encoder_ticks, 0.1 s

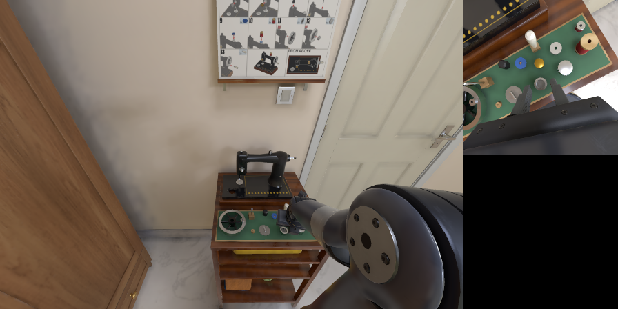R joints 12 10 121 0 26 1, 409 -72 69, 39 -8 -92, -21 -98 0, 40. Torso joints 356. Base. Head 0 32. Camera 30 153 644, 85 0 -53, 0 -100 0
2180,2158,3422,2043,2345,2056,40,356,0,0,2048,2049,2412

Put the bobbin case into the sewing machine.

2178,2180,3427,2044,2315,2055,40,356,0,0,2048,2049,2412
